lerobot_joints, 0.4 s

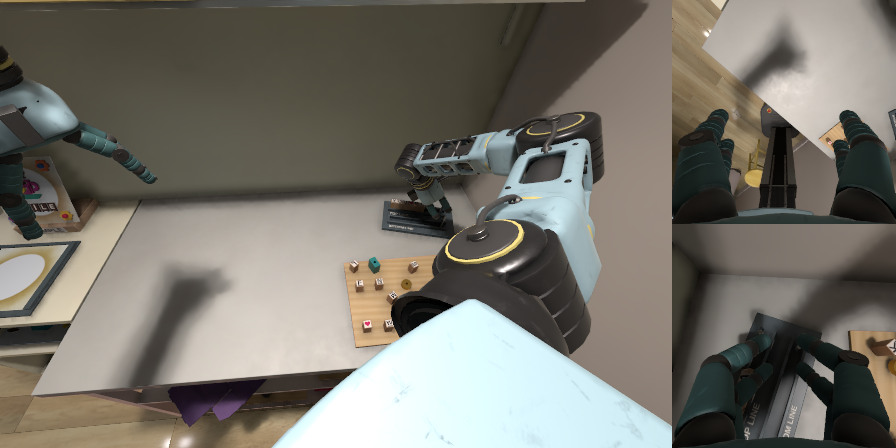R joints 45 91 -80 84 64 -76 -137, 256 -683 886, -35 -46 -82, -78 63 -1, 26, tips 19 -21 131, 19 21 131, -19 21 131, -19 -21 131. L joints 122 -4 -106 48 -54 98 -39, 513 -31 1225, 0 0 -100, 0 -100 0, 112, tips 19 66 131, 19 -66 131, -19 -66 131, -19 66 131. Torso joints 762. Base. Camera 106 -61 1459, 44 -48 -76, -74 -68 0
{"right_j1.pos": 45.3, "right_j2.pos": 91.4, "right_j3.pos": -80.4, "right_j4.pos": 83.5, "right_j5.pos": 64.0, "right_j6.pos": -76.0, "right_j7.pos": -137.0, "right_grip.pos": 23, "right_thumb_x.pos": 18.6, "right_thumb_y.pos": -21.1, "right_thumb_z.pos": 131.0, "right_index_x.pos": 18.6, "right_index_y.pos": 21.2, "right_index_z.pos": 131.2, "right_middle_x.pos": -18.6, "right_middle_y.pos": 21.4, "right_middle_z.pos": 131.3, "right_ring_x.pos": -18.6, "right_ring_y.pos": -20.8, "right_ring_z.pos": 131.0, "left_j1.pos": 121.9, "left_j2.pos": -4.4, "left_j3.pos": -106.2, "left_j4.pos": 48.3, "left_j5.pos": -54.3, "left_j6.pos": 98.4, "left_j7.pos": -39.3, "left_grip.pos": 100, "left_thumb_x.pos": 18.6, "left_thumb_y.pos": 66.1, "left_thumb_z.pos": 131.0, "left_index_x.pos": 18.6, "left_index_y.pos": -66.1, "left_index_z.pos": 131.0, "left_middle_x.pos": -18.6, "left_middle_y.pos": -66.1, "left_middle_z.pos": 131.0, "left_ring_x.pos": -18.6, "left_ring_y.pos": 66.1, "left_ring_z.pos": 131.0, "t1.pos": 762.1, "forward.pos": 0.0, "left.pos": 0.0, "turn_left.pos": 0.0}

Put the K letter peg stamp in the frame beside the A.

{"right_j1.pos": 41.0, "right_j2.pos": 112.1, "right_j3.pos": -91.1, "right_j4.pos": 111.3, "right_j5.pos": 54.6, "right_j6.pos": -56.6, "right_j7.pos": -136.5, "right_grip.pos": 23, "right_thumb_x.pos": 18.6, "right_thumb_y.pos": -20.8, "right_thumb_z.pos": 131.0, "right_index_x.pos": 18.6, "right_index_y.pos": 20.7, "right_index_z.pos": 131.1, "right_middle_x.pos": -18.6, "right_middle_y.pos": 21.3, "right_middle_z.pos": 131.3, "right_ring_x.pos": -18.6, "right_ring_y.pos": -21.0, "right_ring_z.pos": 131.1, "left_j1.pos": 121.8, "left_j2.pos": -4.4, "left_j3.pos": -106.2, "left_j4.pos": 48.3, "left_j5.pos": -54.4, "left_j6.pos": 98.2, "left_j7.pos": -39.3, "left_grip.pos": 100, "left_thumb_x.pos": 18.6, "left_thumb_y.pos": 66.1, "left_thumb_z.pos": 131.0, "left_index_x.pos": 18.6, "left_index_y.pos": -66.1, "left_index_z.pos": 131.0, "left_middle_x.pos": -18.6, "left_middle_y.pos": -66.1, "left_middle_z.pos": 131.0, "left_ring_x.pos": -18.6, "left_ring_y.pos": 66.1, "left_ring_z.pos": 131.0, "t1.pos": 762.7, "forward.pos": 0.1, "left.pos": 0.0, "turn_left.pos": 0.0}
